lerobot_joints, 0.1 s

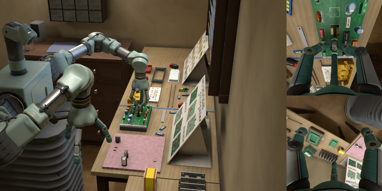R joints 119 60 -85 111 -123 146 89, 386 -318 318, 0 0 -100, 0 100 0, 142, tips 0 -82 147, 71 41 147, -71 41 147. L joints 108 68 -119 98 -112 91 -150, 457 439 74, 0 -1 -100, -88 -47 0, 28, tips 0 22 147, 19 -11 147, -19 -11 147. Torso joints 293. Base. Camera 708 -1236 984, -12 88 -46, 99 14 0
{"right_j1.pos": 119.0, "right_j2.pos": 59.8, "right_j3.pos": -84.8, "right_j4.pos": 111.3, "right_j5.pos": -122.7, "right_j6.pos": 146.3, "right_j7.pos": 88.5, "right_grip.pos": 100, "right_thumb_x.pos": 0.0, "right_thumb_y.pos": -81.8, "right_thumb_z.pos": 146.7, "right_index_x.pos": 70.7, "right_index_y.pos": 40.8, "right_index_z.pos": 146.7, "right_middle_x.pos": -70.7, "right_middle_y.pos": 40.8, "right_middle_z.pos": 146.7, "left_j1.pos": 107.9, "left_j2.pos": 67.6, "left_j3.pos": -118.7, "left_j4.pos": 98.5, "left_j5.pos": -111.8, "left_j6.pos": 91.5, "left_j7.pos": -150.3, "left_grip.pos": 20, "left_thumb_x.pos": 0.0, "left_thumb_y.pos": 21.8, "left_thumb_z.pos": 146.9, "left_index_x.pos": 18.9, "left_index_y.pos": -11.3, "left_index_z.pos": 146.9, "left_middle_x.pos": -19.3, "left_middle_y.pos": -10.7, "left_middle_z.pos": 147.0, "t1.pos": 293.0, "forward.pos": 0.0, "left.pos": 0.0, "turn_left.pos": 0.0}

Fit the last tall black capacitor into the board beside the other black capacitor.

{"right_j1.pos": 119.1, "right_j2.pos": 59.8, "right_j3.pos": -84.8, "right_j4.pos": 111.1, "right_j5.pos": -122.8, "right_j6.pos": 146.3, "right_j7.pos": 88.4, "right_grip.pos": 100, "right_thumb_x.pos": 0.0, "right_thumb_y.pos": -81.8, "right_thumb_z.pos": 146.7, "right_index_x.pos": 70.7, "right_index_y.pos": 40.8, "right_index_z.pos": 146.8, "right_middle_x.pos": -70.7, "right_middle_y.pos": 40.8, "right_middle_z.pos": 146.8, "left_j1.pos": 109.0, "left_j2.pos": 64.6, "left_j3.pos": -118.3, "left_j4.pos": 102.8, "left_j5.pos": -111.5, "left_j6.pos": 92.1, "left_j7.pos": -147.1, "left_grip.pos": 23, "left_thumb_x.pos": 0.0, "left_thumb_y.pos": 24.3, "left_thumb_z.pos": 146.9, "left_index_x.pos": 20.6, "left_index_y.pos": -12.2, "left_index_z.pos": 146.9, "left_middle_x.pos": -21.0, "left_middle_y.pos": -11.6, "left_middle_z.pos": 147.0, "t1.pos": 292.5, "forward.pos": 0.1, "left.pos": -0.1, "turn_left.pos": 0.0}
